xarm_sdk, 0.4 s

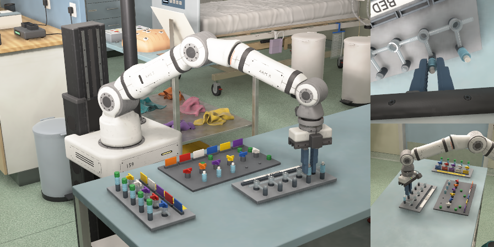R 747 184 918, 1 0 -100, 41 91 0, 13. Base. Camera 1713 -1031 1604, -74 59 -34, 63 77 -3
arm.set_servo_cartesian([747.0, 184.3, 917.8, 179.7, 0.5, 155.5])
arm.set_gripper_position(101)
base.move(0.0, 0.0, 0.0)

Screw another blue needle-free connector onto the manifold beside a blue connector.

arm.set_servo_cartesian([747.4, 184.4, 914.1, 179.7, 0.6, 142.9])
arm.set_gripper_position(0)
base.move(0.2, 0.0, 0.0)
